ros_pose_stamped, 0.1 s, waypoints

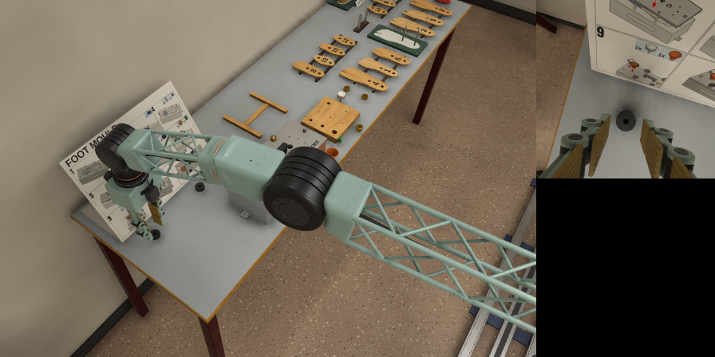R 1115 170 63, -2 -1 -100, 16 -99 1, 45. Base. Camera 428 548 1187, 36 -50 -79, -81 -59 1
pose: {position: {x: 1.1154, y: 0.1699, z: 0.0627}, orientation: {x: 0.997, y: 0.079, z: -0.008, w: 0.005}}
gripper: {position: 0.0448}
base: {forward: 0.0000, left: 0.0000, turn_left: 0.000}

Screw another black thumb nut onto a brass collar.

pose: {position: {x: 1.1174, y: 0.1688, z: 0.0610}, orientation: {x: 0.997, y: 0.080, z: -0.001, w: 0.000}}
base: {forward: -0.0002, left: 0.0005, turn_left: 0.000}
